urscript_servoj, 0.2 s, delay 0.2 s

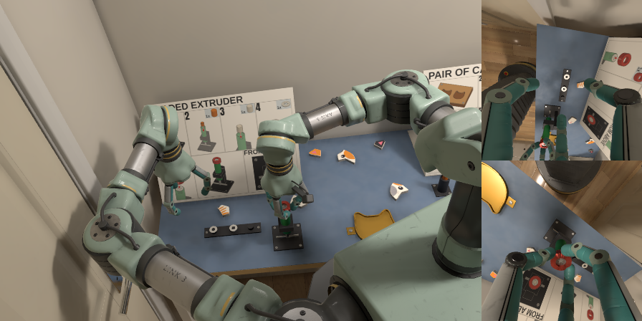R joints 83 8 -94 90 -128 103 159, 470 37 154, -1 0 -100, 31 95 0, 24, tips 0 -19 145, 17 -2 144, -10 21 145. L joints 85 34 -83 75 -132 113 18, 594 243 209, 0 -1 -100, 97 25 0, 79, tips 0 48 147, 41 -24 147, -41 -24 147. Torso joints 458. Base. Camera -168 318 1079, 66 -20 -73, -43 -89 -14
servoj([1.4520, 0.1382, -1.6353, 1.5757, -2.2424, 1.7934, 2.7714]) # right
rq_move(212) # right
set_thumb([0.000, -0.019, 0.145]) # right
set_index([0.017, -0.002, 0.144]) # right
set_middle([-0.010, 0.021, 0.145]) # right
servoj([1.4784, 0.6016, -1.4476, 1.3124, -2.3104, 1.9704, 0.3063]) # left
rq_move(112) # left
set_thumb([0.000, 0.048, 0.147]) # left
set_index([0.041, -0.024, 0.147]) # left
set_middle([-0.041, -0.024, 0.147]) # left
set_torso([0.458])
set_base([0.000, 0.000, 0.0000])

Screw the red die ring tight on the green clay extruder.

servoj([1.4516, 0.1363, -1.6359, 1.5715, -2.2431, 1.7945, 2.7686]) # right
rq_move(240) # right
set_thumb([0.001, 0.005, 0.131]) # right
set_index([-0.014, 0.010, 0.130]) # right
set_middle([0.006, -0.022, 0.121]) # right
servoj([1.4781, 0.6005, -1.4479, 1.3101, -2.3105, 1.9700, 0.3055]) # left
rq_move(113) # left
set_base([0.000, 0.000, 0.0001])
